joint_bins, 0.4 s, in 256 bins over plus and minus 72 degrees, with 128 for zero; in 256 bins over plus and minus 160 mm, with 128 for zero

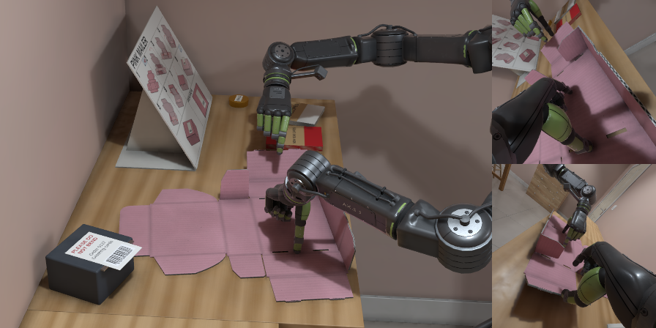R joints 69 48 -68 68 129 -69 -76, 546 -207 80, 5 34 -94, 11 93 34, 34, tips 14 13 124, 15 79 125, 6 43 74, -10 40 66, -21 39 60. L joints 66 24 -68 74 88 -63 -45, 549 35 14, 8 -1 -100, -12 99 -1, 71, tips 16 13 121, 15 -102 125, 6 -44 75, -10 -40 66, -22 -39 60. Torso joints 349. Base. Camera 747 1318 872, -7 -87 -48, -100 7 3

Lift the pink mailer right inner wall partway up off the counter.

125 128 127 115 132 122 114 66 127 125 129 128 128 128 128 128 128 128 128 128 128 128 128 128 128 128 128 128 128 128 149 128 128 128 128 128 128 128 128 128 128 128 128 128 128 128 128 128 128 128
